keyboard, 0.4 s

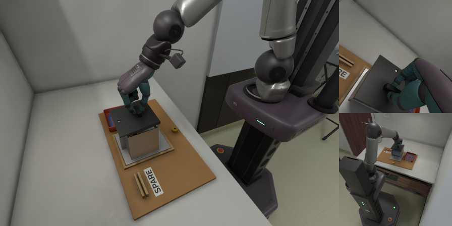R -83 329 414, 5 100 3, -90 6 -44, 1, tips 15 35 124, 16 58 126, 7 45 62, -10 42 56, -22 42 51. Camera 1240, 2 63 77, 100 -3 0

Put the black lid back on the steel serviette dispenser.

> d1 f10 k1 j1 x1
